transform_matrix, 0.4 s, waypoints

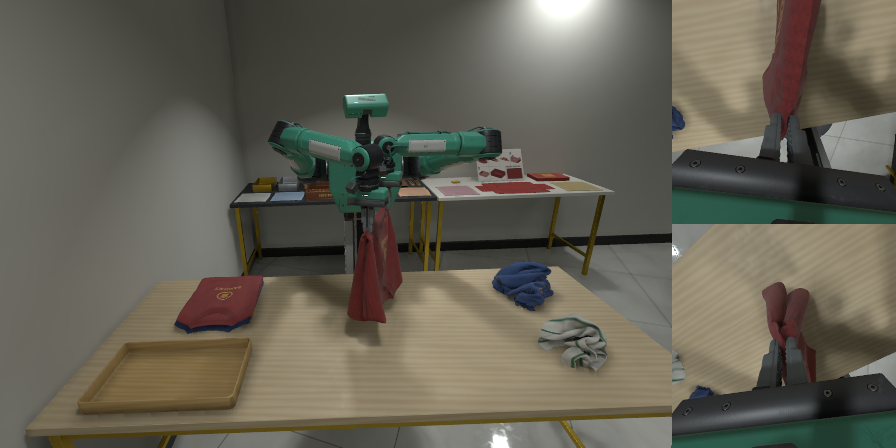R 697 -45 414, 1 1 -100, -40 -92 -1, 6. L 481 38 413, 1 1 -100, -39 -92 -2, 8. Base. Camera 1690 -150 797, -94 1 -35, 2 100 -3
right matrix: 0.915 -0.402 0.009 0.697 -0.403 -0.915 0.008 -0.045 0.005 -0.011 -1.000 0.414; gripper: 0.006
left matrix: 0.919 -0.395 0.013 0.481 -0.395 -0.919 0.013 0.038 0.007 -0.017 -1.000 0.413; gripper: 0.008
base: 0.000 0.000 0.000

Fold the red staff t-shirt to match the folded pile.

right matrix: 0.784 -0.621 0.006 0.683 -0.621 -0.784 0.005 -0.072 0.002 -0.008 -1.000 0.417
left matrix: 0.789 -0.614 0.013 0.497 -0.614 -0.789 0.015 0.064 0.001 -0.020 -1.000 0.416; gripper: 0.005
